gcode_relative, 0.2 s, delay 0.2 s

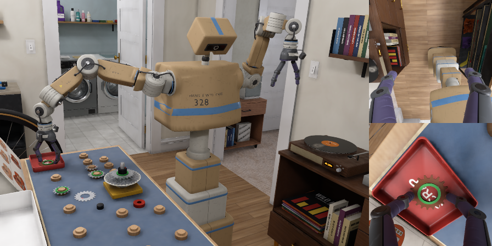R -95 -737 889, 0 0 -100, 72 70 0, 61, tips 0 -39 146, 0 38 147. L 360 193 1273, 0 0 -100, 0 -100 0, 126, tips 0 75 146, 0 -74 147. Base. Camera 1430 -945 1540, -82 49 -30, 50 87 5

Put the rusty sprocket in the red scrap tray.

T1 G91 G1 X-1.1 Y-0.3 Z2.6 A0.0 B0.0 C0.0 S67.7
T2 G91 G1 X-0.1 Y-0.3 Z0.1
